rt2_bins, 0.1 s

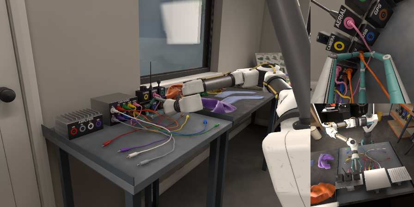R 835 -266 23, 95 -2 -31, -31 1 -95, 10, tips 0 -16 198, 8 5 199, -7 6 198. Base. Camera 87 522 357, 64 -72 -26, -75 -66 0

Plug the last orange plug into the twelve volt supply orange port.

0 128 128 128 128 128 128 218 128 128 128 129 129 128 127 128 128 128 128 128
